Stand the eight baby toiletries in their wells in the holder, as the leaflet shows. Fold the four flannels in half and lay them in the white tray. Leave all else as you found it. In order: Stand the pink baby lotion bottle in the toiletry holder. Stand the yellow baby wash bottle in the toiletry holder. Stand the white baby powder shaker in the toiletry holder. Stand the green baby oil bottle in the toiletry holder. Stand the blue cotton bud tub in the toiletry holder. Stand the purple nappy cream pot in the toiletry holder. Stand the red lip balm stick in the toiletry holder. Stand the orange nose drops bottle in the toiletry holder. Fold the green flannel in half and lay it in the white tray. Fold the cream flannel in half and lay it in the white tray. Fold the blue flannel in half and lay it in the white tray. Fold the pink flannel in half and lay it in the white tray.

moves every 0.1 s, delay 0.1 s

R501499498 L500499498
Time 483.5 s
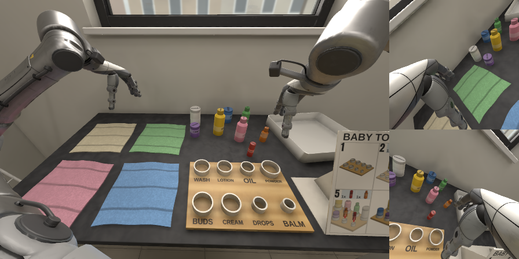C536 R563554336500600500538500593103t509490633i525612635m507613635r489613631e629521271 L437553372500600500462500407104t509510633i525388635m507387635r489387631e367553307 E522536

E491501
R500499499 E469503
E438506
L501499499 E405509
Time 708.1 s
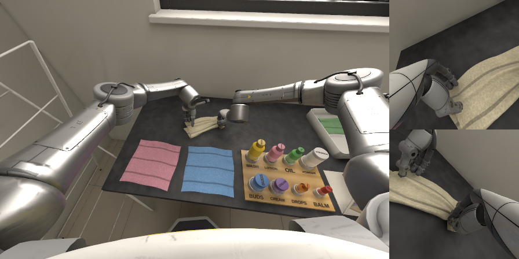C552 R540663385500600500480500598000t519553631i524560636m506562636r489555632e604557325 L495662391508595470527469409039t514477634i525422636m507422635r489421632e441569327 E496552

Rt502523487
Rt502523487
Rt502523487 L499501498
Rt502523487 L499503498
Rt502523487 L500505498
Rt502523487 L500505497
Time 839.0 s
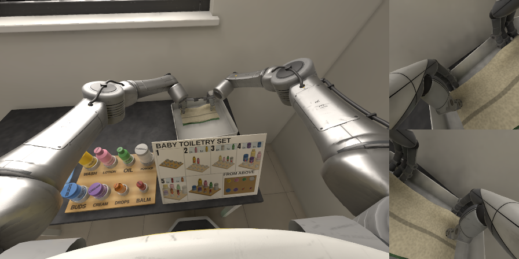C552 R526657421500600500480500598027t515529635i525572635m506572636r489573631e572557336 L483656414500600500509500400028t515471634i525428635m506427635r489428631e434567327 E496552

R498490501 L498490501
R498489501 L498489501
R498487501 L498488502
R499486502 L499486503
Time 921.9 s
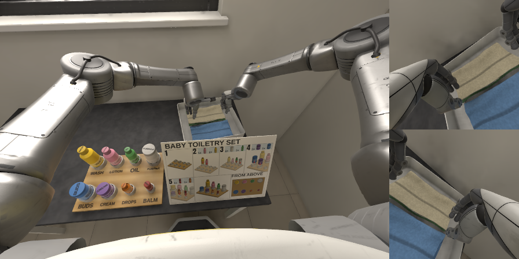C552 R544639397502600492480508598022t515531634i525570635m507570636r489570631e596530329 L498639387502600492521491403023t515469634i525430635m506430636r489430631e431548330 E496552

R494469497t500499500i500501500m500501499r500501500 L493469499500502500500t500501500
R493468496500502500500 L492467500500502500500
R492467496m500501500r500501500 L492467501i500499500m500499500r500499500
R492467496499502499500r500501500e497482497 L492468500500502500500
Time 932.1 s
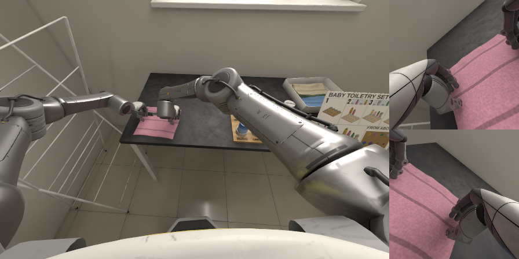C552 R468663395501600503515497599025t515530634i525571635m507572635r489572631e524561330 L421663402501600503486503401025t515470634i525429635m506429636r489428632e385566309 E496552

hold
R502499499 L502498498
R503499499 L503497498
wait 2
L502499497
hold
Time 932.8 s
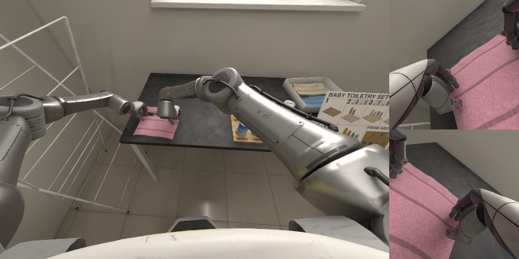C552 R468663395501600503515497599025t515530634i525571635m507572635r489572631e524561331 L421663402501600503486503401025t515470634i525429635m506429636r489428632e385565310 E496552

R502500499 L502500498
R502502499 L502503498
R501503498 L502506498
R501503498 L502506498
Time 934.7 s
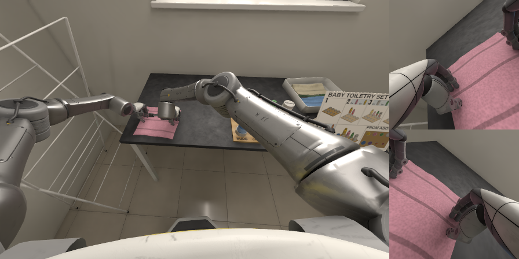C552 R468665395501600503515497599018t516534633i525568634m506570635r489567631e523564331 L421665402501600503486503401020t516467633i525432634m506429634r489433632e386568310 E496552

Rt501513496i499494498m500496498 Lt501487496m500504499r500501500
R502501499t500509498r500499500 L502501497t500492498i500504499m500504500r500502500
R502501498t499503499i500498500m500498500r500498500 Lt499497499r500502500
Rt499499501i500500501 Lt499499500i500502500m500502500r500502500
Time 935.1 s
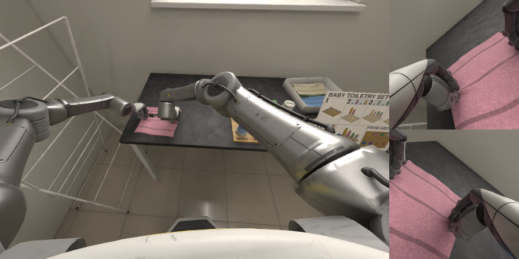C552 R468665395501600503515497599004t518545631i524564633m506567634r489565631e524564330 L421665402501600504486504401005t518455631i524436634m507432634r489435631e386568310 E496552

Rt499497501 L502502497t499502501i500501500r500502500
Rt498496502i500500501r500498500 L502503497t498504502i500500501m500501500r500502500
Rt499495502i500501501 Lt498505502i500499501
R502502499t499495502i501502501m500500501 Lt499506502i500498501m500500501
Rr500499500 Lr500501500
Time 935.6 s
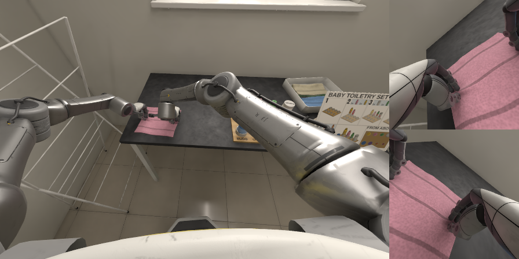C552 R468665395501600504515496599006t517542632i524563635m506566634r489562631e523564330 L421665403501600504486504401006t517457632i524437634m506433634r489437632e387568310 E496552

Rt499496501
R501502498t499495501r500502500 Lt499506502r500499500
Rt499494502m500500501r500504500 Li501498501m500502501r500497500
Rt499493502 Lt499502501i501499500m500500501r499500500
Rt498492502 Lt500497500i500501500m500501500r500502500
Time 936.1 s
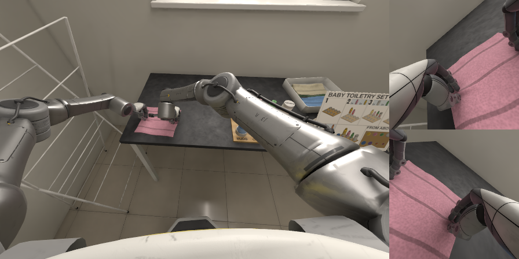C552 R468665396501600504515496599007t517541633i525563635m506565635r489565631e523564330 L421665403501600504486504401007t517459633i525437634m506434635r489436632e387568310 E496552

Rt498491502i500503501 Lt500496499i500502499m500502499r500503500
Rt499494502r500498500 Lt500492498i499505499m500503499
Rt500502500i500499500m500499500r500495500 Lt500491497i499506499m500504499
Rt500508498i500495499m500497499 Lt500492497r500501500
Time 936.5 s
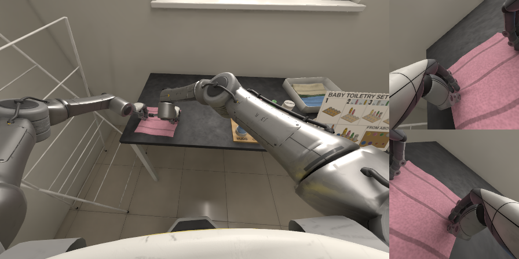C552 R468665396501600504515496599008t517540633i525564635m506565635r489562631e523564330 L421665403501600504486504401004t518456633i524437635m506434635r489439632e386568310 E496552

Rt501512496i499492498m500495498r500496500 Lt500493497m500504499
Rt501514495i499492497m500494498 Lt500490496i499507497m500504498r500502500
Rt501512495i499492497r500498500 Lt500489496i499508497m500504499
Rt501512495 Lt501488496m500504499
Rt500511496 Lt501488496
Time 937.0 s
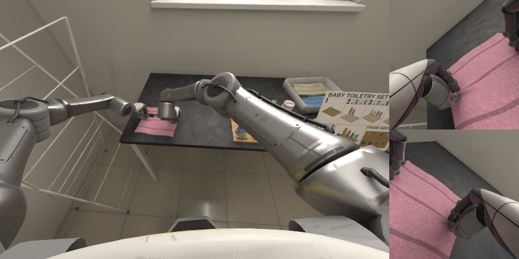C552 R468665396501600504515496599002t518544632i525562635m506564635r489559632e523564330 L421665403501600504486504401002t518455633i524438635m506436635r489441632e386568310 E496552

Rt500511496 Lt501488496
Rt500511496 Lt500489496
Rt500510497i499493498 Lt500490497
Rt500510497 Lt500491497i499507498
Rt500509497 Lt500492497
Rt500508497i499494498 L501503497t500493497i500506498m500503499
R502501498t499501499i499498499m500499499r500503500 L501502497t499499499i500502499m500501500r500497500
R502499498t499494501i500502500m500502500r500506500 L501500497t499506501i500498500m500499500r500494500
R501497498t498489502i500506501m500505501r500509500 L501498496t498511502i500494501m500496501r500491500
R501494498i500505501m500504501r500506500 L501496496i500495501m500497501r500495500
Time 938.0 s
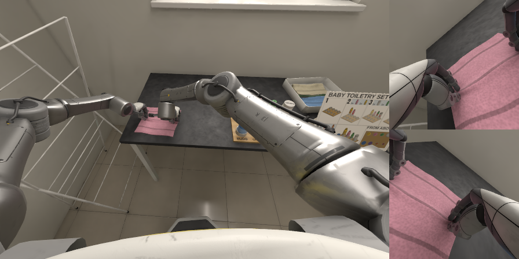C552 R468665395501600503515497599012t516537634i525566635m506566635r489567631e524563330 L421665402501600504486504401011t517461634i524435635m507434635r489433632e386567310 E496552

R502492498t498489502i500507501m500506501r500505500 L502494497t498513502i501493501m500494501r500495500
R502493498t499495501i500502500m500502500r500502500 L502494498i501496500m500497500r500498500
Rt499496500i500504500m500504500r500504500 L502495498t499507500i500496500m500496500r500495500
R501498499t500500499i500501500m500501500r500502500 L502497499t500499500i500499500m500499500r500499500
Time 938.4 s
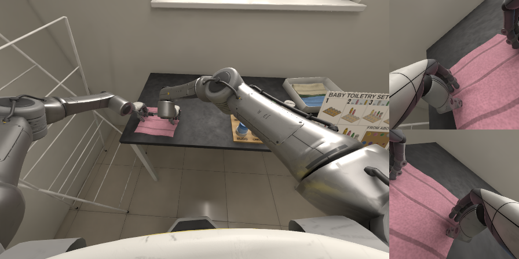C552 R468663395501600503515497599024t515530635i525571636m506571635r489571632e524561331 L421663402501600503486503401027t515472635i525429636m507429635r489429632e386566310 E496552

R501498500t500497499i500504500m500504500r500504500 Lt500501499i500497500m500496500r500496500
R501498500501500500500t500499500i500501500m500501500r500501500 L502498499t500500499i500498500m500498500r500498500
Rt499496500i500504500m500504500r500504500 L502498499501501501500t499504500i500495500m500495500r500495500
Rt500498500i500502500m500502500r500502500 Lt500501500i500499500m500499500r500498500
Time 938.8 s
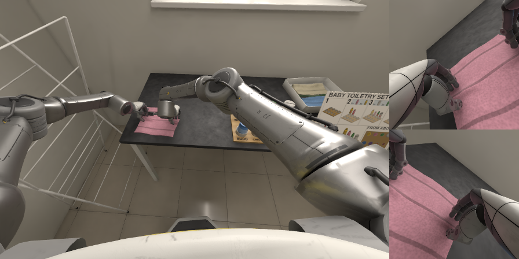C552 R468663395501600504515496599029t515528634i525573636m506573636r489573632e524561331 L422663402501600504485504401030t515473634i525426636m507426635r489426632e386566310 E496552

Rt499495500i500505500m500505500r500505500 L502498498t499504500i500496500m500496500r500496500
R502499499t500499500i500501500m500501500r500502500 Lt500502500i500498500m500498500r500498500
Rt499496500i500504500m500504500r500504500 L501498499t499505500i500495500m500495500r500495500
R501498500t500498500i500502500m500501500r500502500 Lt500502500i500499500m500499500r500499500
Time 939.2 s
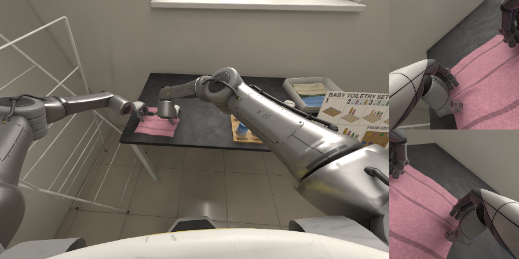C552 R468663396501600504515496599036t514525634i525577636m507577636r489578632e524561331 L421663403500600504485504401038t514476634i525422636m507422635r489422632e386566310 E496552

Rt499495500i500505500m500505500r500505500 L502498498t499504500i500496500m500496500r500496500
R501498499501499500500t499494500i500506500m500506500r500506500 L502498498501500500500t499505500i500494500m500494500r500495500
Lt499505500i500495500m500495500
R502499499
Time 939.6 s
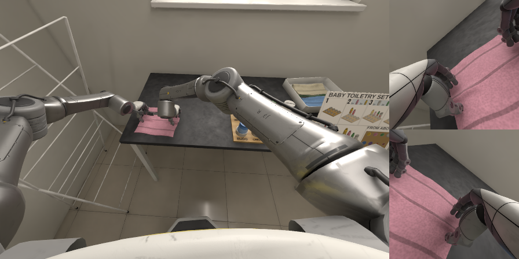C552 R468662396501600505514495599049t513518634i525583636m507584636r488584632e524561331 L422663403500600505485505401049t513481634i525416636m507416636r489416632e386566310 E496552

R502501499 L502500498
R501502499 L502502499
R501502498 L502502498
R501501498
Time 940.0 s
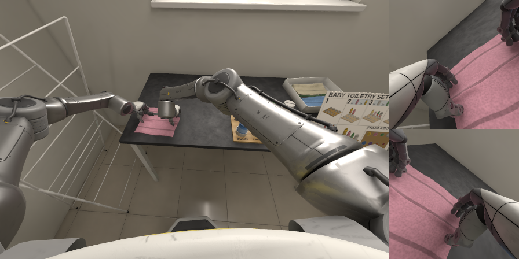C552 R468663396501600505514495599050t513517634i525584636m507584636r488585632e524562330 L421664403500600505485505401051t513483634i525416636m507416636r489416632e386567310 E496552

L502499498
L502499498
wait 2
R501500498 L502499498
R501502498 L502501498
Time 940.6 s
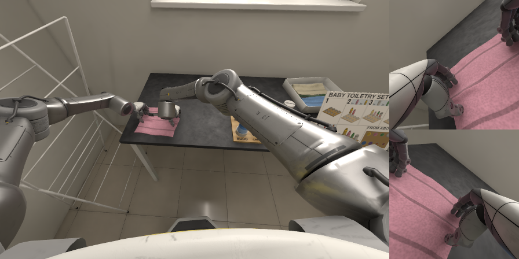C552 R468664396501600505514495599050t513517634i525584636m507584636r488585632e524562330 L422664403500600505485505401051t513483634i525416636m507416636r489416632e387567310 E496552

R501502499 L501504498
R502502499 L501505498
hold
R501502499 L501503497m500499500
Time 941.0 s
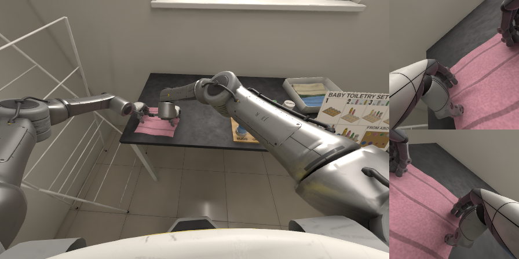C552 R468665396501600505514495599050t513518634i525584636m507584636r488585632e523563330 L421665404500600505485505401051t513483634i525416636m507416635r489416632e387568311 E496552

Rt500499500
Rt500499500 L501502498
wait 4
Lm499500500
Rt500499500
Rt500501500i500498500m500499500r500497500 Lt500498500i500501500r500502500
Rt500506499i500496499m500498499r500494500 Lt500494500i499504500m500502500r500506500
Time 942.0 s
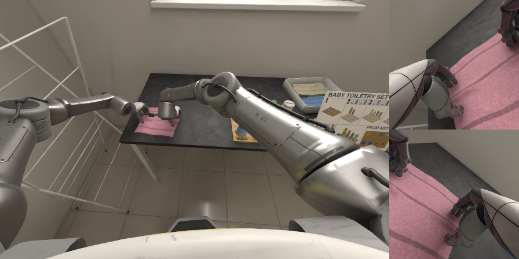C552 R468665396501600505514495599050t513517634i525584636m507584636r488584632e523564330 L421665404500600504485504401051t513483634i525416636m506416635r489416632e387568311 E496552

Rt501510499i500494499m500497499r500494500 Lt501489498i499506499m500503499
R502502499t501510499 Lt501488498i499506499
Rt501513499i500495500m500496500r500498500 Lt501484498i500507499m500505500r500502500
Rt501514498i500495499r500498500 L502502499t501487498r500502500
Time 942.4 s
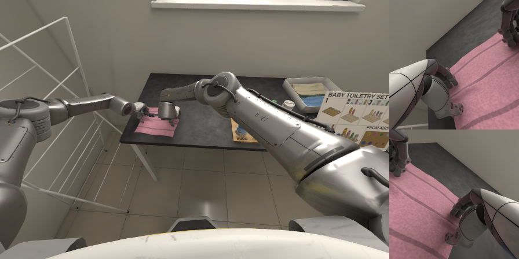C552 R468665396501600504514496599042t514521634i525578635m507581635r489578632e523564331 L421665403500600504485504401040t514477633i524423635m506419635r489422632e387568311 E496552

R502501501t501517497i499493499m500495499r500497500 Lt501485498i500506499m500505500r500503500
Rt501513498r500496500 L502502499t500490498m500504499r500504500
Rt500507499i500497500m500496500r500496500 Lt500493499m500504499r500504500
R501501499t499501500r500496500 L501502498t500497500r500503500
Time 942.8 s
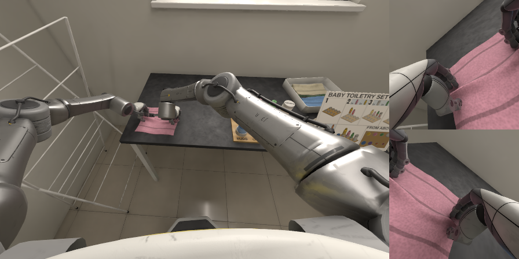C552 R468665396501600504514495599024t516533632i524571634m507577634r489575632e523564330 L422665403500600505485505401029t515470633i524427634m506422635r489425632e387568310 E496552

Rt499499501i501500501r500497500 Lt499499501i500499501r500502500
Rt499498501i500501501m500498500r500497500 Lt499501501m501501501r500502500
Rt499498501 Lt499500500i500500501m501501501
Rt499496501i500503500m500500501r500502500 Lr500502500
Rt499495501r500504500 Lt500498500i500501500m500502500r500502500
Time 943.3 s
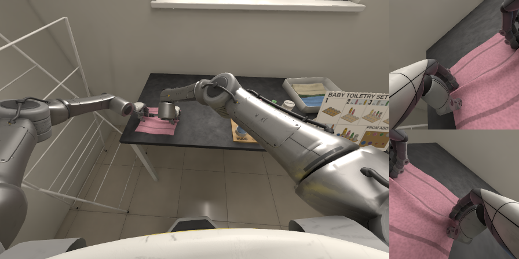C552 R468665397501600505514495599024t516533633i524571635m507574635r489571632e523564330 L421665404500600505485505401028t515470633i524428635m507425635r489429632e387569311 E496552

Rt499494501r500504500 Lt500498500
Rt499496501i500502501r500500499 Lt500494499i500503499m500503499
R502502498t500502500i500498500m500499499r500496500 L501502498t501488497i500506499m500505499r500501500
Rt500507499i500495499m500497499 Lt501487497
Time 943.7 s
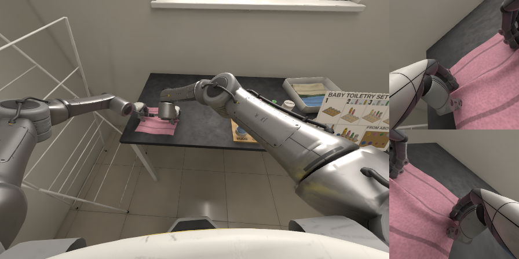C552 R468665397501600505514495599025t516532633i524574635m507574635r489573631e523564330 L421665404500600505485505401026t515470633i524429634m507426635r489431632e387568311 E496552

Rt500511498i500493499m500496499r500497500 Lt501488497i500504499
Rt501513496i499492498m500495499r500498500 Lt500491498i500505499m500504499r500502500
Rt501513496i499494498m500496499r500498500 Lt499495499
Rt500509498i500496499r500497500 L502502497t499499501i500503500m500503500r500502500
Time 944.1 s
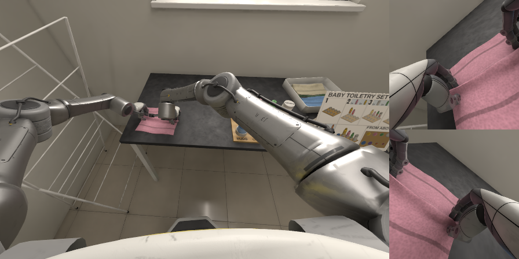C552 R468665396501600505514495599011t517541631i524567634m507570634r489569631e523564330 L421665404500600505485505401010t517458631i524434634m507430634r489432632e387569310 E496552

Rt499501500i500499500m500499500 Lt499502501i500501500r500502500
R501501498t499498501i500500501 L501502496t499504501r500503500
Rt498496502i500501501m500499501r500498500 Lt499505501i500500501
Rt498495502i500502501m500500501 Lt498506502i500499501
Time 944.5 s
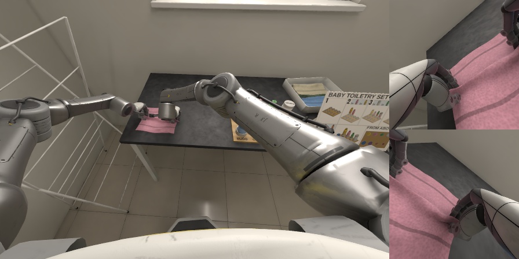C552 R468666397501600505514495599008t517542631i524566634m507568634r489566631e523564330 L421665404501600505485505401011t517459632i524435635m507431635r489436632e387569310 E496552

Rt498494502 Lm500501501
Lt499505502
Rt498493502i501503501r500501500 Lt499506502i501497501r500498500
Rt498492503i501501501m500499501r500503500 Li501498501r500496500
R501503498t499496502i500502501m500501501r500499500 Lt499502501i500501500m500501500r500501500
Rt499502500i500498500m500499500 Lt500497499i500503499m500503499r500503500
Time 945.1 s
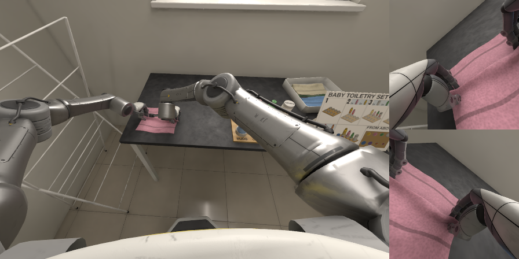C552 R468666397501600505514495599009t517541632i524566634m506568635r489567631e523564330 L421665404501600505485505401012t517460633i525435635m507431635r489434632e387569310 E496552

R501502497t500506498i500496499m500498499r500496500 Lt499499500i500502499
Rt500509497i500494498m500496499r500498500 Lt500495499i500504499m500504499r500502500
Rt500509497i499494498 Lt500490497i499507498m499505498
Rt500510497i499494498m500496499 Lt501488496i499508498m499506498
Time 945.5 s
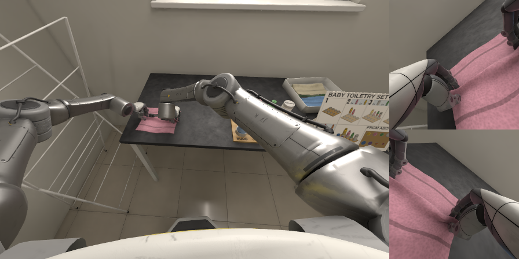C552 R468666397501600505514495599005t518544632i524564634m507567634r489564632e523564330 L421665404501600505485505401006t518457632i524436635m506433634r489437632e387569311 E496552

Rt500510496i499494498r500499500 Lt500489496i499508498r500501500
Rt500510496i499493498m500496499 L501503497t500490496m500505499
Rt500510496 Lt500490496i499508497
Rt500510497 Lt500490496i499508497r500501500
R502501498t500510496 Lt500490496
Rt500510496m500496499r500499500 Lt500490497
Rt500510496 Lt500490497
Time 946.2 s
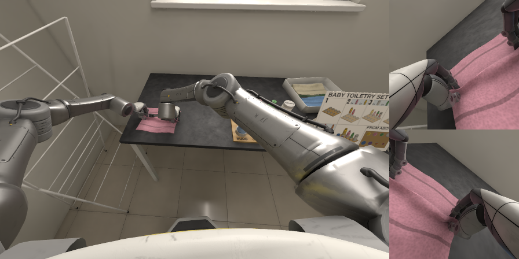C552 R468666397501600505514495599004t518544632i524564634m507566634r489563632e523564330 L422665404501600505485505401004t518456632i524437635m506434635r489439632e387569310 E496552

R501502498t500510496 Lt500490496
Rt500510496 Lt500489496i499509497m500505499r500501500
Rt500510496 Lt500490496
Rt500510496 Lt500490496
Rt500510496 Lt500489496
Rt500510496 Lt500489496
Rt500510496 Lt500489496
R502501498t500510496 L501502496t500489496
R502499498t500510496 L501500496t500489496
R501496498t500510496 L501498497t500489496
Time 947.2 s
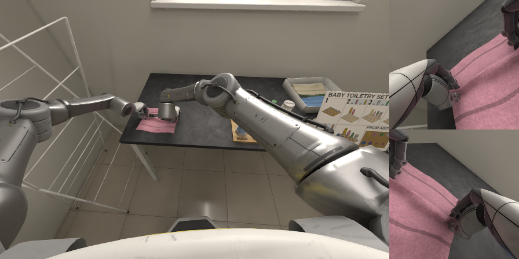C552 R468665397501600505514495599004t518544632i524564634m507566634r489563632e523564330 L422665404501600505485505401004t518456632i525437635m506434635r489440632e387568310 E496552

R501493498t500510496 L501494497t500489496m500505498
R502489499499501501500t500510496m499496499 L501490497t500489496i499509497r500501500
R502487499t500510496i499493498 L502487497499500500500t500489496
R501486498t500510496r500499500 L502486498t500489495
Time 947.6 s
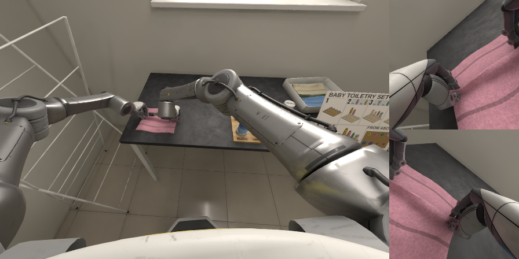C552 R468662396500600504515496599003t518544632i524564634m506565634r489562632e525560331 L422662403501600504485504401003t518456632i525437635m507436635r489441632e386566310 E496552

R501486498t500511496m500497499 L502486498t500489495
R501486499t500511496 L502486498t500489495
R501486499499500500500t500511496i499492498 L502486498499500501500t500488496
R502487498t500511496 L501486498t501488496m500504499
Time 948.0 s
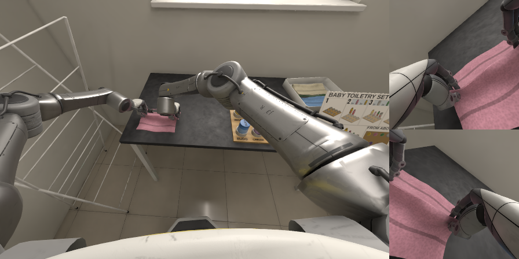C552 R468657396500600504515496599003t518544632i524564635m506564634r489562632e526556332 L422657403500600504485504401003t518456632i525438635m507436634r489441632e384562310 E496552

R502486499t500511496m500496499r500499500 L502486498499500500500t501488496
R501486499499500500500t501512496 L502486498t501488495i499509497m500505498
R501487499t501512496 L502486499t501488495r500501500
R502487499t501513495i499491497r500499500 L502486499499500500500t501488495
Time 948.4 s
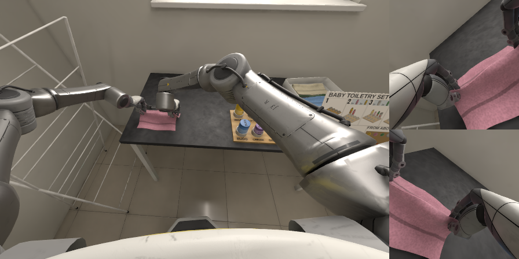C552 R468651396500600503515497599003t518544632i524564635m506564635r489561632e528551333 L422652403500600503485503401003t518456632i525438635m507436635r489441632e383558309 E496552

R503486500499500500500t501513495m500496498 L503487498t501488495
R503486500t501513495 L503487499t501488495i498509497
R502487499499500501500t501513495 L502486499499500501500t501488495
R502487499499500501500t501513495 L502486499t501488495
